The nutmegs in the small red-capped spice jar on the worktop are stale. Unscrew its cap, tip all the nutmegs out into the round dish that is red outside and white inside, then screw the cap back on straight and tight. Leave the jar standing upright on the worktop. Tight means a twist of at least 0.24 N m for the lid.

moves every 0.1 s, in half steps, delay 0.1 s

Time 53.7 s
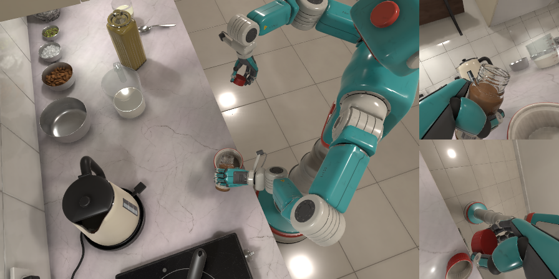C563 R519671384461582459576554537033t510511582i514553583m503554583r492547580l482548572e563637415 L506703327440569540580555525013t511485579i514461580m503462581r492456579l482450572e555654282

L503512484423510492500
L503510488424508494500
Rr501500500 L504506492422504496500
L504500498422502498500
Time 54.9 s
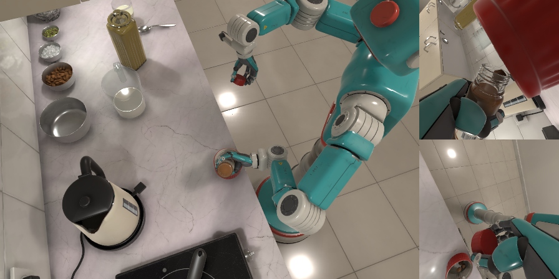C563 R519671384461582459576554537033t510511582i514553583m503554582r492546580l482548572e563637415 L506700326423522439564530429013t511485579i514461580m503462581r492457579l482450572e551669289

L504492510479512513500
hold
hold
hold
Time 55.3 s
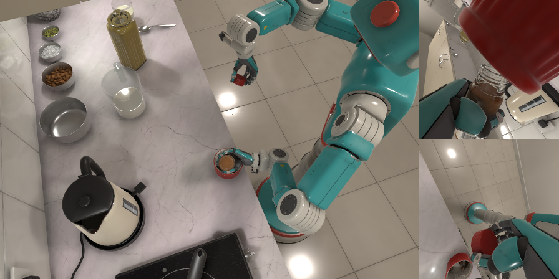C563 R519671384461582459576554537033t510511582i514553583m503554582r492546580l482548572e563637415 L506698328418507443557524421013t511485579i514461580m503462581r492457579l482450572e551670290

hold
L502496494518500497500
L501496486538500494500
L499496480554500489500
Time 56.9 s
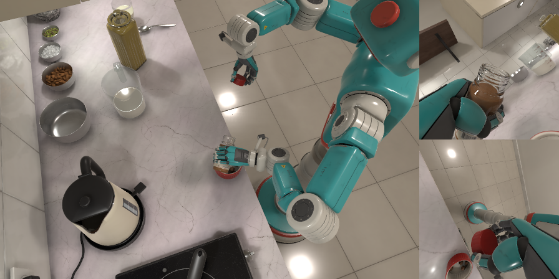C563 R519671384461582459576554537033t510511582i514553583m503554582r492546580l482548572e563637415 L505692336431569524571570503013t511485579i514461580m503462581r492457579l482450572e553656283

L504492612546520502500e475572551
L504492612546522502500
L506492610546520502500
L509488606542518500500
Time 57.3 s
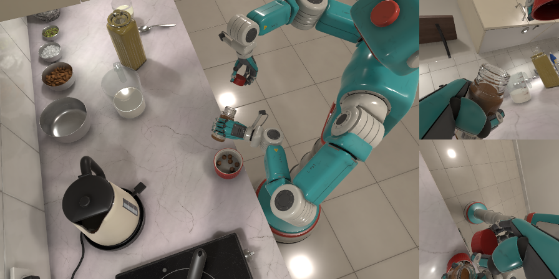C563 R518671384461582459576554537033t510511582i514553583m503554582r492546580l482548572e563636415 L505690364438551559573566518013t511485579i514461580m503462581r492457579l482450572e548672294

L513482593536516500500
L515476561522510501500
L515476529
L512484509
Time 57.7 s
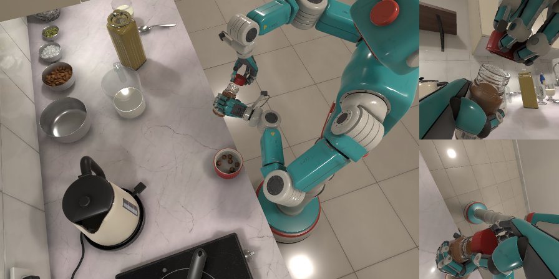C563 R518671384461582459576554537033t510511582i514553583m503554582r492546580l482548572e563636415 L507687381444537574575561526013t511485579i514461580m503462581r492457579l482450572e547682307

hold
hold
hold
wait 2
R504500498
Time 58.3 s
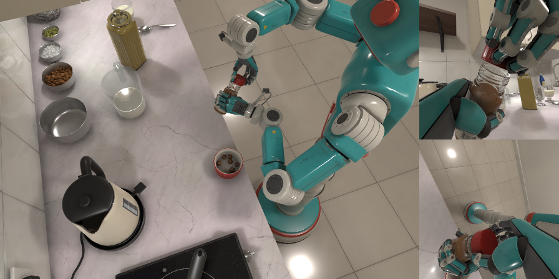C563 R518671384461582459576554537033t510511582i514553583m503554582r492546580l482548572e563636415 L508685382444537574575561526013t511485579i514461580m503462581r492457579l482450572e546683308

R504502496
R502506498
R500506500
R500504502 L502498502
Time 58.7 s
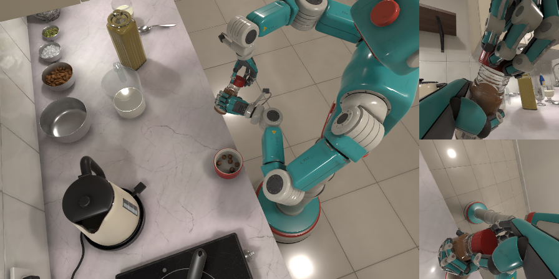C563 R518672383461582459576554537033t510511582i514553583m503554582r492546580l482548572e563637414 L508685382444537574575561526013t511485579i514461580m503462581r492457579l482450572e546682308

R502502500
R502500498t502525492i499484497m500492498r501499500
R504500496t503528490i499483496m500491498r501498500
R506500496t503530489i499481496m500490498
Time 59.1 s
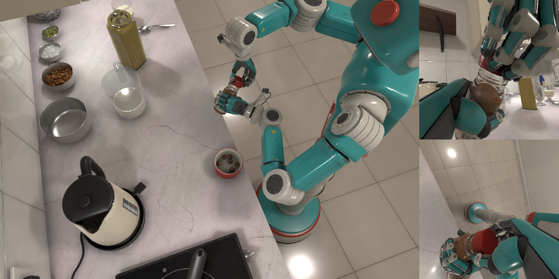C563 R517672383461582459576554537033t510511582i514553583m503554582r492547580l482548572e563637413 L508685382444537574575561526013t511485579i514461580m503462581r492457579l482450572e546683308

R508502498i499480495
R508504500r501497499
R506506502
R504504504
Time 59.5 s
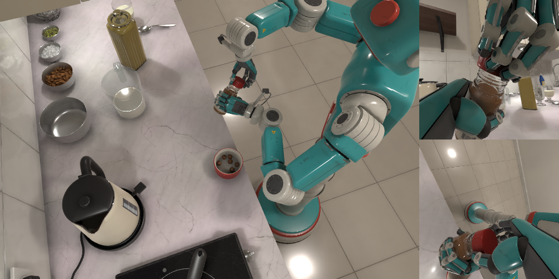C563 R518672383461582459576554537032t511512582i514553583m502554583r492547580l482548572e563637414 L508685382444537575575561526013t510485579i514461580m503462581r492457579l482450572e546683308

R502504502
R500504500
R500506496
R506500502 L504498500
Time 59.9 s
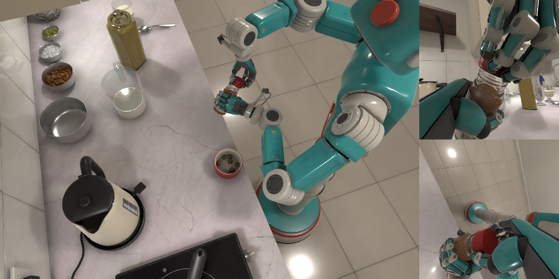C563 R517673383461582458576554537032t510512582i514553583m502554583r492547580l482548572e563637414 L508685382444537575575561526013t510485579i514461580m503462581r492457579l482450572e546683308

R506498504
hold
hold
hold
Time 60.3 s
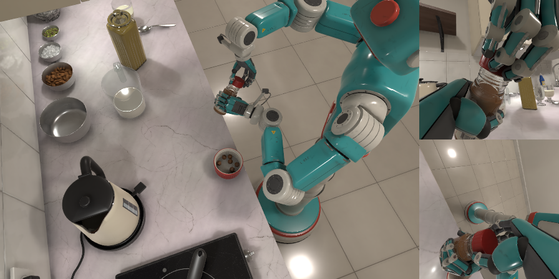C563 R517672383461582458576554537032t510512582i514553583m502554583r492547580l482548572e563637414 L508685382444537575575561526013t510485579i514461580m503463581r492457579l482450572e546683308

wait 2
R504500504
hold
R502500504
R502500502
R502504498
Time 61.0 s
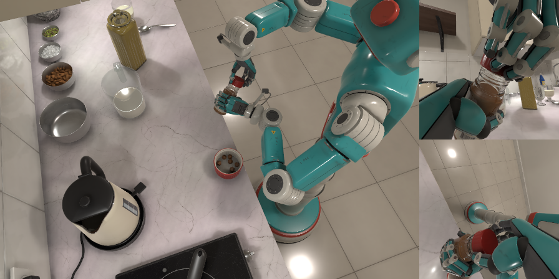C563 R517672384461582458576554537032t510512582i514553583m502554583r492547580l482548572e563637414 L508685382444537574575561526013t510485579i514461580m503463581r492457579l482450572e546683308

R500508496
R500510496
R500510496
R500508496t499521494i499485497m501493498r501499500
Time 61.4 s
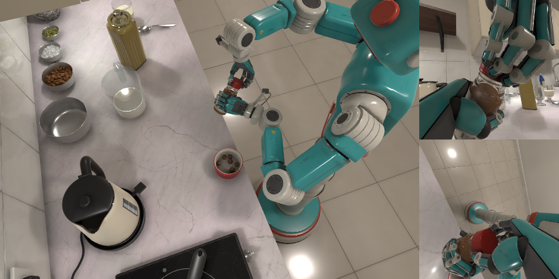C563 R516673383461582459576554537032t511512582i514553583m502554583r492547580l482548572e562638412 L508685382444537575575561526013t510485579i514461580m503463580r492457579l482450572e546683308

R502506496
R504504498t500523493m501492498
Rt501526491i499483496m500491498 L504496502
Rt501528490i499481496m500490498r502498500
